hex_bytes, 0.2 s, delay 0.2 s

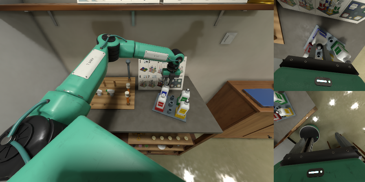R 512 194 87, 0 100 0, 87 0 -49, 110. L 224 451 510, -1 100 0, 100 1 -1, 23. Base. Head 29 46. Camera 1487, 0 72 70, 100 0 0

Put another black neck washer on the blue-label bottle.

800800800800800800000800800800800800800755800800800800800
